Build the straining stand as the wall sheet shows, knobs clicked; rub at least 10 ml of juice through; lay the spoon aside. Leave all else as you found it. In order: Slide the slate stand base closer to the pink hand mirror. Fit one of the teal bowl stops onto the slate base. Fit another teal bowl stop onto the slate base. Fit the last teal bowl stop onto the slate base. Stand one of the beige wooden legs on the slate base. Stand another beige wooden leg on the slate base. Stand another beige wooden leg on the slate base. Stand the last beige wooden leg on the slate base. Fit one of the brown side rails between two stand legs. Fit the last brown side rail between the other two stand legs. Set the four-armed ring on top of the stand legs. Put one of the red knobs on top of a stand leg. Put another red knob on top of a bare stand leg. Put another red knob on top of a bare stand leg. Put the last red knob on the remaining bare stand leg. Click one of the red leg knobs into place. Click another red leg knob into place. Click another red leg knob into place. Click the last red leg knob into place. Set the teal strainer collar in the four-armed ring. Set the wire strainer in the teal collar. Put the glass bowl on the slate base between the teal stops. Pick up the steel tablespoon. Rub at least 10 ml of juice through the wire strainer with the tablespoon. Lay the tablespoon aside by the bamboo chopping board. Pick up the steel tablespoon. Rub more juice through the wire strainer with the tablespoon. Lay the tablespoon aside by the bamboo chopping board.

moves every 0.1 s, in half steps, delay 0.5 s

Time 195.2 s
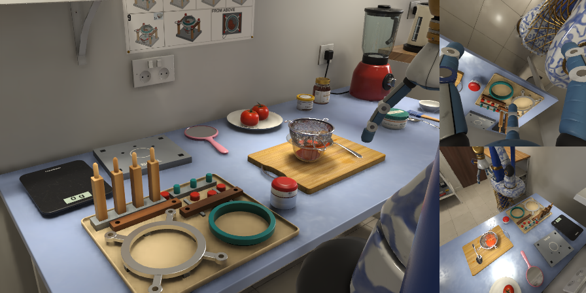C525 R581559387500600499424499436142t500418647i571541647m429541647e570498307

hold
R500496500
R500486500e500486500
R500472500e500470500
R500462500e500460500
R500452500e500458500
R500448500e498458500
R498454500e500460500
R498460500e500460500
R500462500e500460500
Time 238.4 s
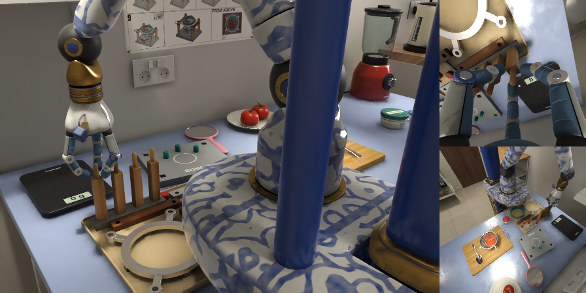C525 R442594431501600500408501540025t500479646i518510646m482511647e494470425

Rt500504501i496498500m505497500
Rt500504501i496498500m505497500
Rt500505500i495498500m505497500
Rt500504498i495497497m506497497
Rt500511493i485491490m516491489
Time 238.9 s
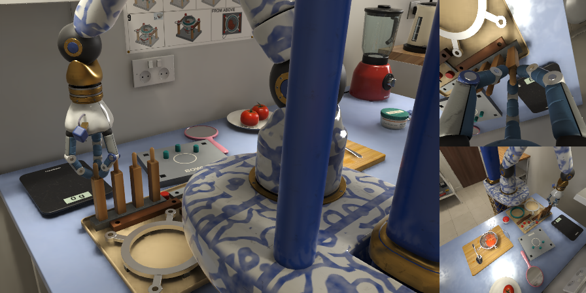C525 R442594431501600500408501540014t500484646i513507647m487507647e494470425

Rt500519488i476486481m524486481
R500498500t500521487i474486479m525485479
R500482500i474486480
R500464500t500520488i475486481m524486481
R502456501
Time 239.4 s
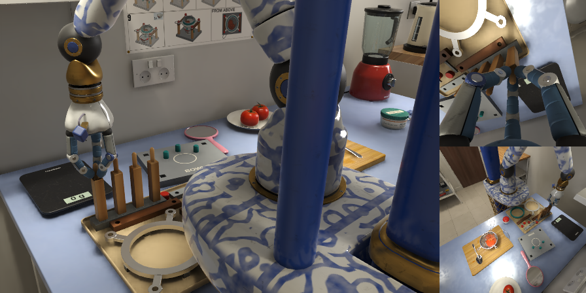C525 R442594431501600500408501540006t500489647i510506648m491505648e494470425

R500450500
R500430500
R500406500
R500390500
R504384502
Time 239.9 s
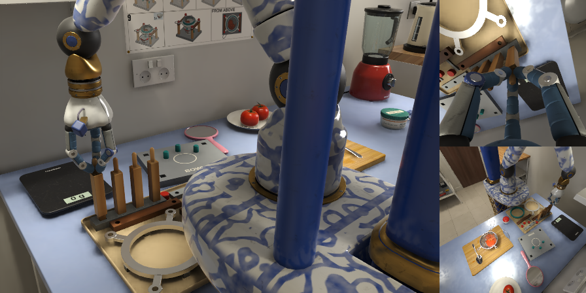C525 R442590431501600500408500540003t500490646i509505646m492504646e497468424

R515386514
R531400531498500499500
R554442557498502499500
R573486577499506497500
R583516584501506498500
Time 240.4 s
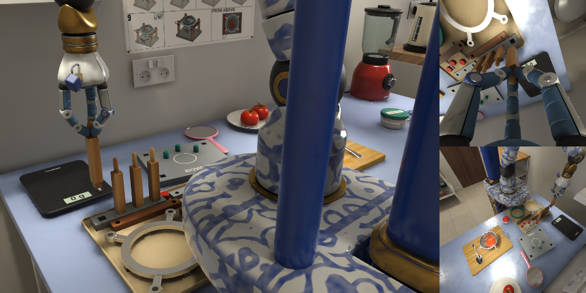C525 R442568431500600500408500540003t500490646i509505646m492504646e508460417

R581530584500506500500
R577534586500506500500
R573534591501506498500
R566532596501506498500
R559532601
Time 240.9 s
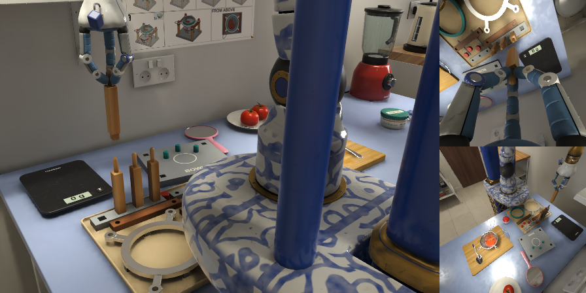C525 R453549442500600499409501542003t500490646i509505646m492504646e521455409

R550530606503504499500
R542530608503506499500
R535530612
R529528616503504499500
R525526615503506499500
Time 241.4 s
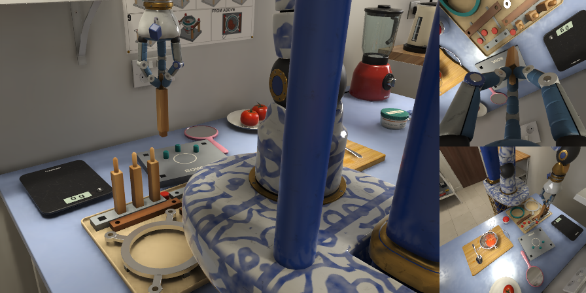C525 R474557466500600498411501547003t500490646i509505646m492504646e524456415

R525528615
R523532615502504501500
R523540610502506501500
R518558592
R512574569
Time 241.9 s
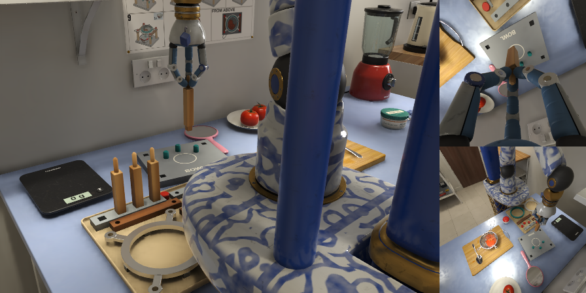C525 R486566496500600498413501550003t500490646i509505646m492504646e522464435

R505572538
R501558516
R498532504
hold
hold
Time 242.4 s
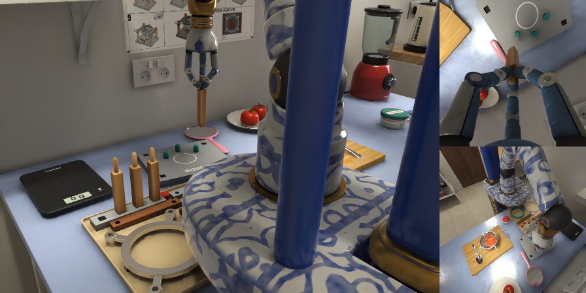C525 R493577526500600498416501553003t500490646i509505646m492504646e520481457

hold
hold
R499508502500504500500
R499518502498506499500
R500520500t500520487i476485480
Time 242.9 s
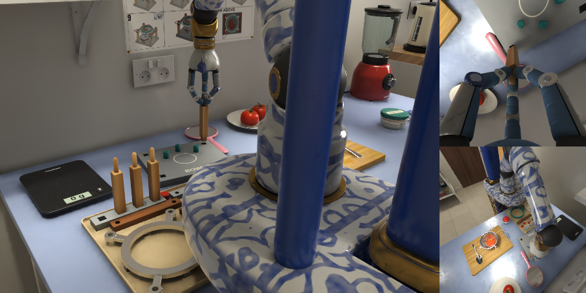C525 R494589531500600499415501553003t500490646i509505646m492504646e519489464

R500518500
R500516500
R498516499
R498510499
hold
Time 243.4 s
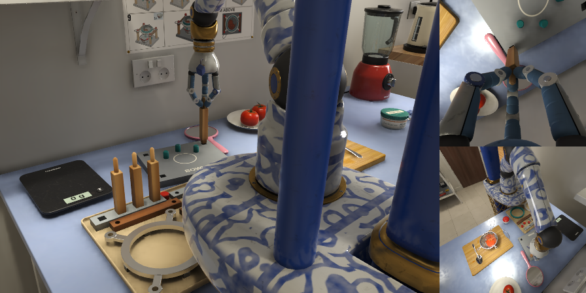C525 R494592531500600498417501556003t500490646i509505646m492504646e519491465

hold
Rt500510495i487492492m513493492
R501502498t500500501i499500500m501500500
Rt500499500i501500500m499500500
Rt500499500i501501500m499501500
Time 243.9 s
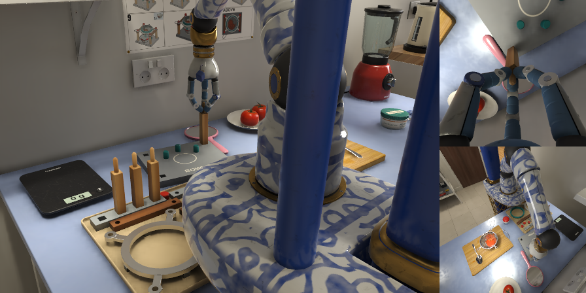C525 R494595531500600498417501556003t500490646i509505646m492504646e518493466

Rt500498499i501501499m499501499
Rt500498499i502501499m498501499
R500500500t500491500i507504500m491505500
Rt500493500
hold
Rt500499500
R500490500i501501500m499500500
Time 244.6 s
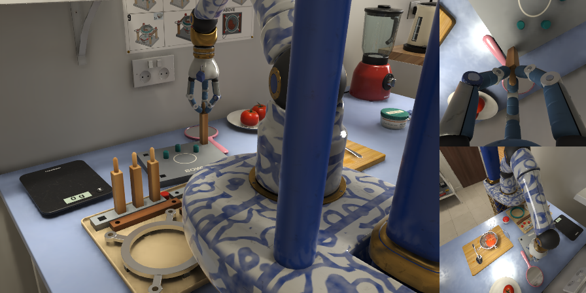C525 R494595531500600498417501556009t500487646i511506646m490506646e518493466

R500474500
R500462500e513484493
R500458500e511484492
R501458485500504500500
R497460458500510500500
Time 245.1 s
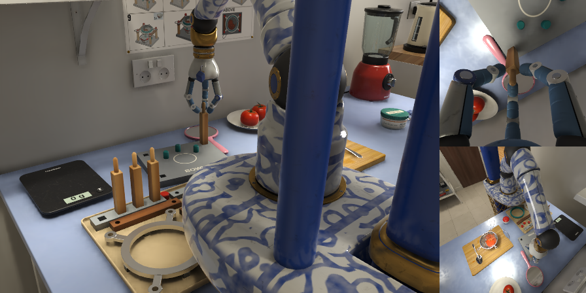C525 R494595531500600498417501556025t500479646i518510646m482511646e518493466

R496470428500516500500
R493488402498520499500
R492500388498524499500
R492504384500526500500
R491504385500526500500
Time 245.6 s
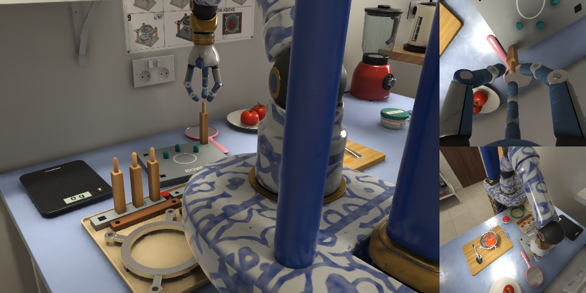C525 R493585528500600498418501558026t500479646i518510646m482510646e520487463

R486502385497528501500
R476504387497530501500
R468504390498532499500
R458504393498534499500
R449504398498536499500
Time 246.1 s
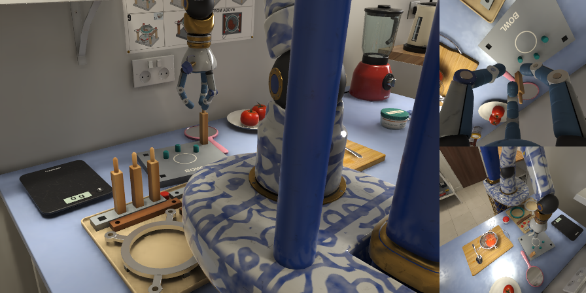C525 R491583500500600500432500574026t500479646i518510646m482510646e520471446

R443506404498538499500
R440506414497538501500
R444504429497534501500
R456502446500526500500
R472502466500516500500
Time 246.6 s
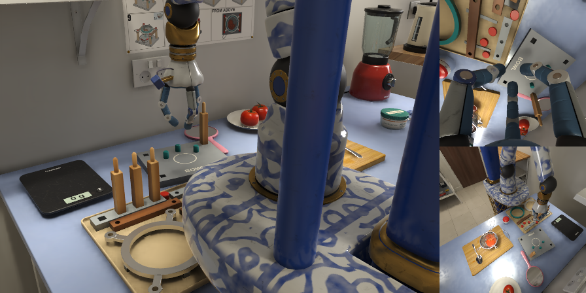C525 R482584470500600500458500591026t500479646i518510646m482510646e517462428

R489500486
hold
hold
R500518500
R499536502
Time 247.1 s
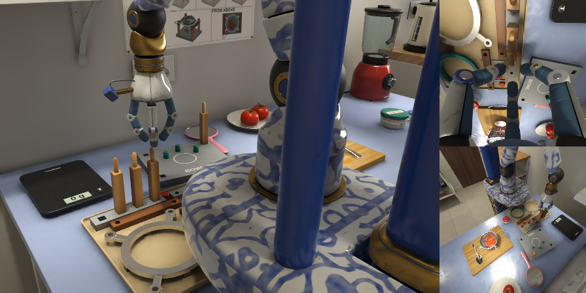C525 R468585451501600500486500599026t500479646i518510646m482510646e510460419

R499542502
R500536500
R501520498
hold
hold
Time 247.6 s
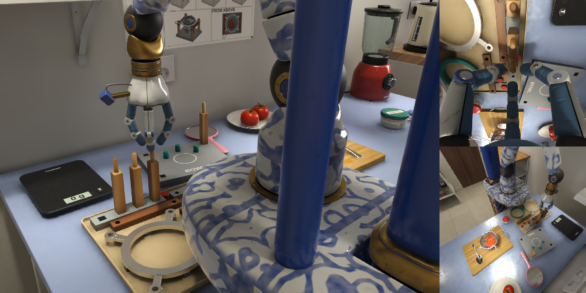C525 R467588450501600500488500599026t500479646i518510646m482510646e508461419

hold
Rt500502500i498499500m502499500
Rt500504500i496498500m504498500
Rm504498500
Rt500504500i496498500m504498500
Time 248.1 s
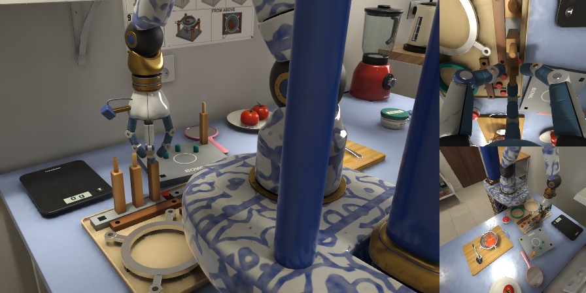C525 R467594450501600500488500599026t500479646i518510646m482510646e504464423

Rt500504500i496498500m504498500
Rt500504500i496498500m504498500
Rt500504500i496498500m504498500
Rt500504500i496497500m504497500
Rt500504500i496497500m504497500
Rt500501500i499499499m502499499
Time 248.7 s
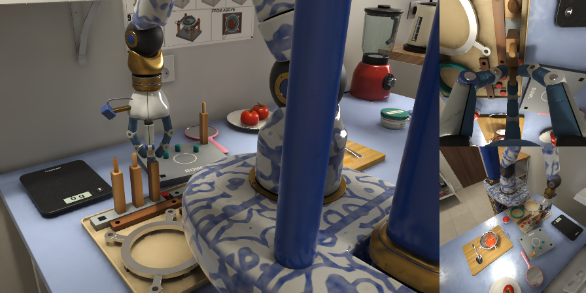C525 R467594450501600500488500599016t500484646i514508646m486508647e504464423

Rt500508496i489494493m511494493
Rt500515490i480489485m520488485
R500498500t500520487i475486480m525485480
R500484500m525486481
R500468500t500518489i476486482
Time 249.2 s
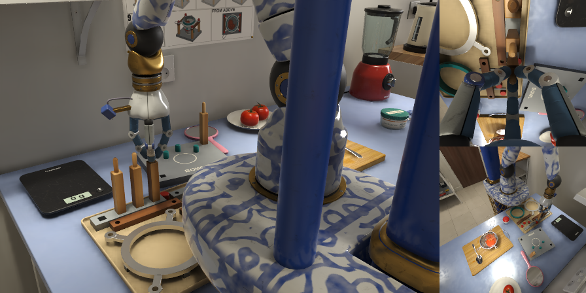C525 R467594450501600500488500599007t500489647i510506647m490506648e504464423

R502462501
R504464504
R520476526500502500500
R542490550500506500500
R561496574498508499500
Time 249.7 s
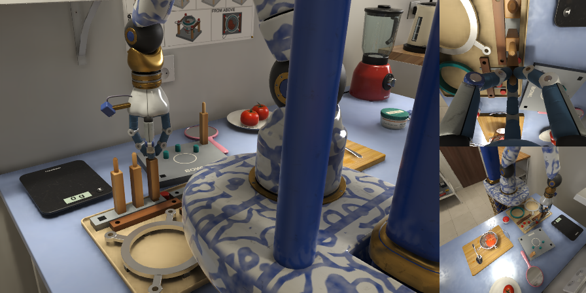C525 R467592450501600500488500599003t500490645i509505645m491505646e505463422

R574496589498508499500
R577496595500508500500
R580498594502510501500
R580496594503510499500
R578496593501510498500
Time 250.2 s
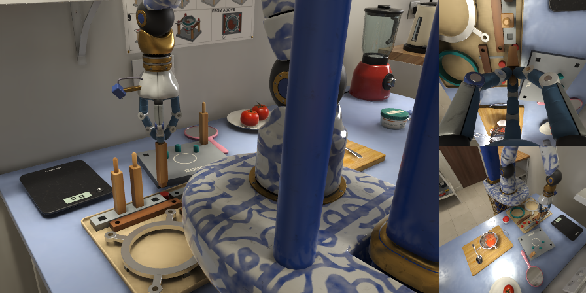C525 R474585458500600500490501600003t500490645i509505645m491505646e511460420

R575498592501508498500
R569500584501508498500
R549516558
R528532532502502501500
R511524514502502501500
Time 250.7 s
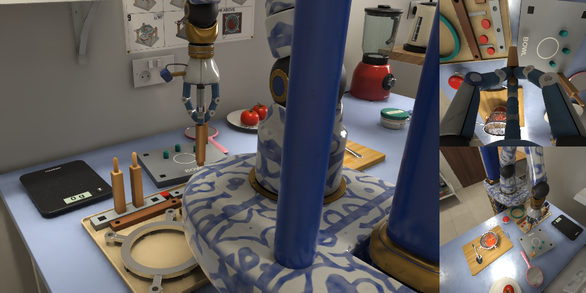C525 R495584483500600499499501600003t500490645i509505645m491505646e518462431

hold
hold
hold
R500508500
R501516498i476487482
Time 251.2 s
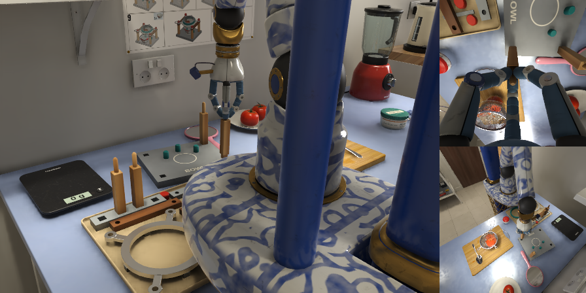C525 R509588499500600498504502600003t500490645i509505645m491505646e521468443

R500518500
R500518500
R501520498
R499524497
R498524499
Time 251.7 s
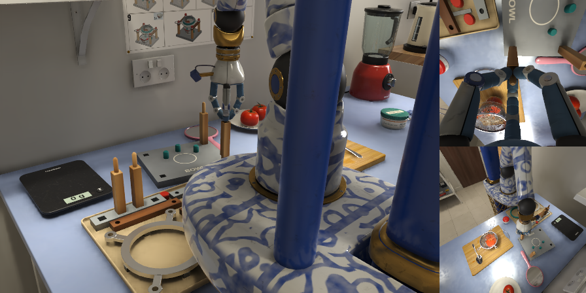C525 R509590499500600499505501600003t500490645i509505645m491505646e521469444

R498522499
hold
hold
R498504499
R500492500
